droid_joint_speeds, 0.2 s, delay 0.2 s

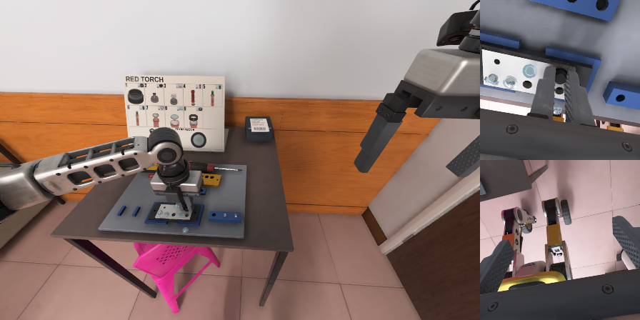R joints 129 57 -92 123 -55 103 -110, 301 -205 314, 0 0 -100, 0 -100 0, 110. L joints 65 46 -75 113 73 -93 64, 395 174 44, 0 0 -100, 1 -100 0, 12. Torso joints 379. Base. Camera 124 5 460, 75 5 -66, 6 -100 0

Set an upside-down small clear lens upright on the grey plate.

[0.00, 0.00, 0.00, 0.00, 0.00, 0.00, 0.00, 0.00, 0.01, 0.00, 0.00, 0.01, 0.01, -0.01, 0.01, 0.75, 0.000, 0.000, 0.000, 0.00]
